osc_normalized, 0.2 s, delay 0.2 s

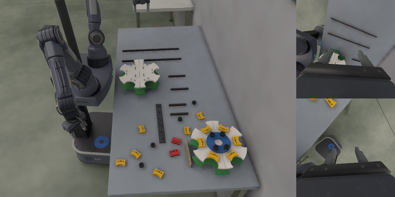R 130 -541 1040, 0 0 -100, -50 -87 0, 59. L 364 386 1222, 0 1 -100, 92 39 0, 81. Base. Camera 550 -1182 2036, -6 67 -74, 100 8 -1

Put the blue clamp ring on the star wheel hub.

[0.007, 0.000, -0.001, 0.000, 0.003, 0.000, -0.08, 0.008, 0.000, -0.002, 0.000, 0.000, 0.000, -0.48, -0.144, 0.000, 0.000]
